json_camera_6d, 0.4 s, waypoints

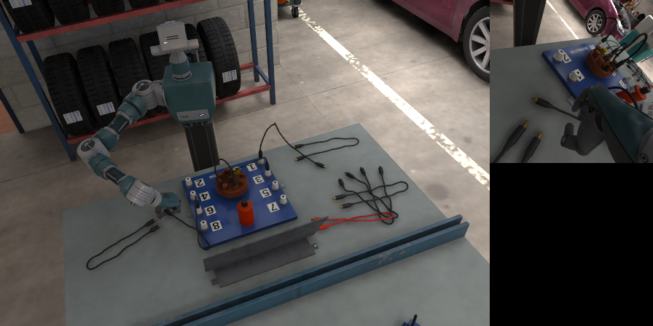R -291 196 1650, 0 75 66, 74 -44 50, 13, tips 17 27 106, 17 67 107, 6 44 74, -10 40 66, -22 39 60. Base. Camera 1283, -9 -73 -68
{"arm": {"position": [-0.291, 0.196, 1.650], "rotation": [-0.668, -0.493, 0.557, 0.744, -0.441, 0.503], "gripper": 0.013, "thumb": [0.017, 0.027, 0.106], "index": [0.017, 0.067, 0.107], "middle": [0.006, 0.044, 0.074], "ring": [-0.010, 0.040, 0.066], "little": [-0.022, 0.039, 0.060]}, "base": [0.000, 0.000, 0.000]}

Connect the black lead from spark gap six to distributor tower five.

{"arm": {"position": [-0.311, 0.173, 1.687], "rotation": [-0.723, -0.625, 0.294, 0.670, -0.532, 0.517], "gripper": 0.013, "thumb": [0.017, 0.027, 0.106], "index": [0.017, 0.067, 0.107], "middle": [0.006, 0.044, 0.074], "ring": [-0.010, 0.040, 0.066], "little": [-0.021, 0.039, 0.059]}, "base": [0.000, 0.000, 0.000]}
